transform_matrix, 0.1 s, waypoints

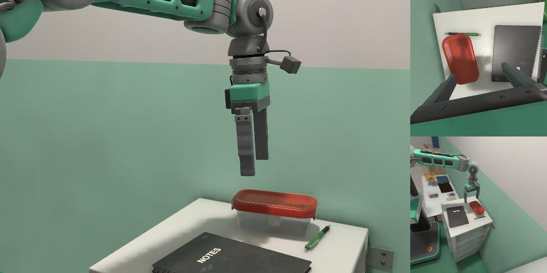R 121 614 153, 9 3 -100, 32 -95 0, 108. Camera 534 -68 364, -60 77 -20, 79 61 0
matrix: 0.943 0.322 0.088 0.121 0.321 -0.947 0.028 0.614 0.092 0.002 -0.996 0.153; gripper: 0.108

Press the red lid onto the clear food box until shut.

done
